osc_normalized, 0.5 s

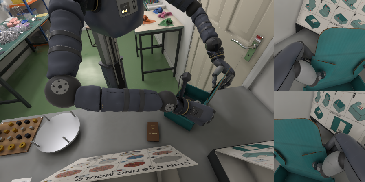R 579 -79 166, 2 74 -67, 100 -3 0, 2, tips 14 30 124, 20 47 125, 3 47 124, -12 51 120, -28 49 109. L 580 75 167, 3 -74 -67, -100 -4 0, 2, tips 13 -31 124, 17 -48 125, 6 -48 125, -12 -54 121, -28 -49 109. Base. Camera 601 -492 634, -49 50 -71, 77 64 -9

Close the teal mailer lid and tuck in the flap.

[0.042, -0.006, 0.002, 0.001, 0.002, -0.010, 1.00, -0.009, -0.017, 0.007, 0.000, 0.011, 0.005, 0.002, 0.009, 0.002, 0.000, 0.000, 0.000, 0.000, 0.000, 0.000, 0.048, -0.007, -0.001, -0.003, 0.000, -0.017, 1.00, 0.002, -0.052, -0.024, 0.002, 0.023, -0.017, -0.004, 0.004, -0.006, 0.000, 0.015, -0.007, 0.000, 0.000, 0.000, 0.000, 0.000, 0.000]
